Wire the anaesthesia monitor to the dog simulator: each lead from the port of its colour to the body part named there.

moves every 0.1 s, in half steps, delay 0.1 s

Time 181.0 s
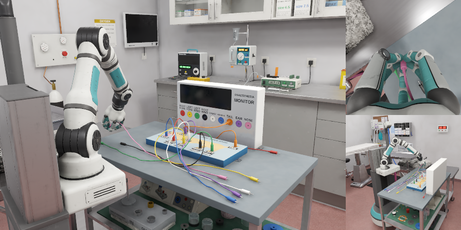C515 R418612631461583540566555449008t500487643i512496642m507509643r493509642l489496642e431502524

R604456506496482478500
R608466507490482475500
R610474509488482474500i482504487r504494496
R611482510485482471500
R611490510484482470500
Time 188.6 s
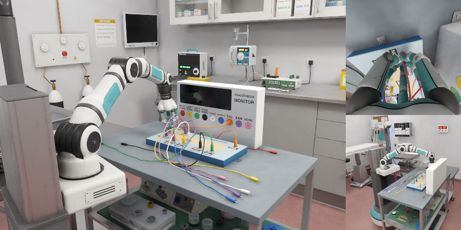C515 R494616638510599497594490469006t500491646i510498646m506510646r493509647l490498646e452530548

R501514496
R501502496
R501498496
R502496494t500534470i456513451m473462451r527462450l544513450
Rt500526479i465511466m478469466r522469465l536511465
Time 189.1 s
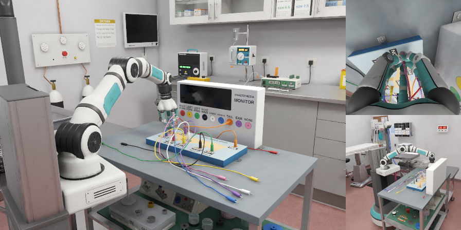C515 R494616638510599496594490469006t500490646i510497646m506510647r493509647l490497646e452530548

R501498496t500506494i487503489m492489489r508489489l512503489
R501496496t500491500i507497499m504505499r496506499l493497499
R501492496t500489501i510496500m506508500r494508500l490496500
R500480497t500489501i510497501m507509501r494510501l489497501
R498476496t500494501m504506502r495508502
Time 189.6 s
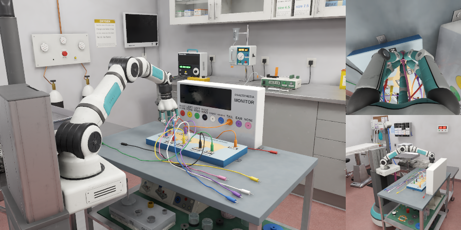C515 R495615638510599496594490469020t500481646i517494645m510514645r490514645l484494645e452529547

R497484497t500499500i502500501m501502501r496506501l497499501
Rm500499500l500500501
R501498498m499499500r499502500
Rt500501500i499500500
R498494496t500498500i502499500m501502500r499502500l498499500
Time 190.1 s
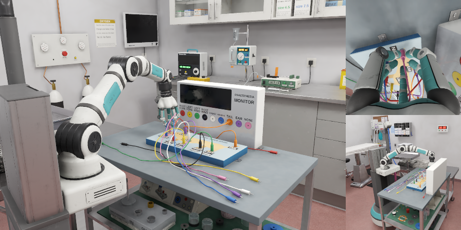C515 R495612638510599496594490469030t500478647i521494647m513517647r485520647l479493647e452529547

R497482492t500494500i506498500m504505500r497505500l495498500
R493466486503500500500t500493500m504505500r496506500l494498500
R490450469m503504500
R484438449500500500500t500498500
R481432425497494500500
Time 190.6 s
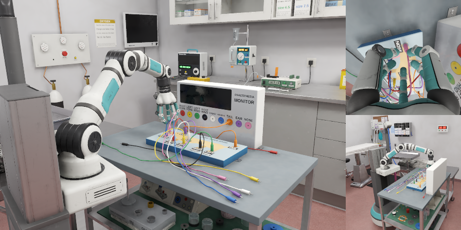C515 R492603632510599498594490469043t500472647i526492647m516522647r481526647l474491647e449519540

R480432408494484500500r501499500
R486436397493466499500r502497500
R495446394493450499500
R508456397491438498500
R515464404490432496500
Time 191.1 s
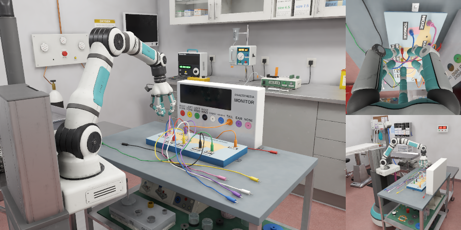C515 R490587605513599496599488506041t500472647i526492647m517523647r483523647l473491647e442500517

R523474416490430496500
R529480424491430495500
R537486431490428494500
R543490434487428494500
R550494440485430492500
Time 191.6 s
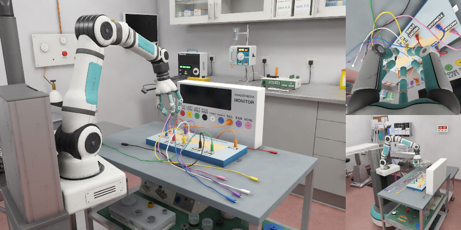C515 R499583585520598498572487568041t500472647i526492647m517523647r483523647l473491647e438493501

R556498445485430492500
R562502451483430493500
R568504456481432494500
R574508461480432493500
R579512465480430493500
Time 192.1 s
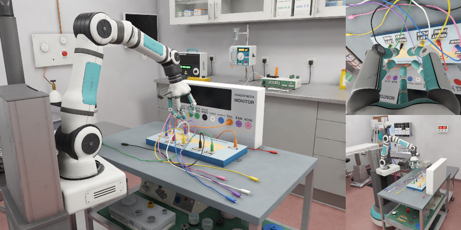C515 R515583573526597498521496598041t500472647i526492647m517523647r483523647l473491647e439492497

R583516469477432493500
R589516475477432493500
R596520478476432494500
R601524480474432493500
R607528485475434492500
